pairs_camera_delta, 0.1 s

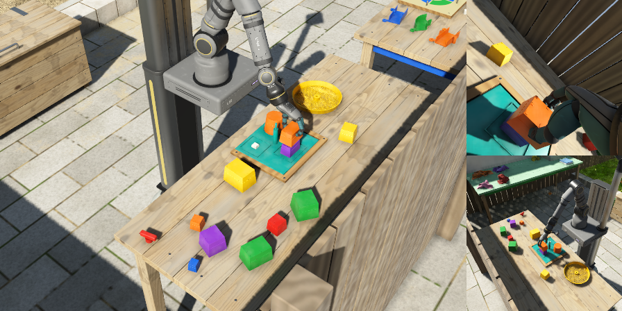R 206 -92 1866, 1 72 69, 78 42 -46, 41, tips 12 13 104, 18 66 105, 3 67 105. Base. Camera 1335, -2 -72 -69

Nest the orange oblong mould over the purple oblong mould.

position x=-1 y=+4 z=+4 rotation rx=+0.1 ry=+0.9 rz=+0.2 grip=-15 thumb thumb_x=+2 thumb_y=+12 thumb_z=-2 index index_x=-1 index_y=-8 index_z=-1 middle middle_x=+0 middle_y=-4 middle_z=-1 | base forward=+0 left=+0 turn_left=+0.0
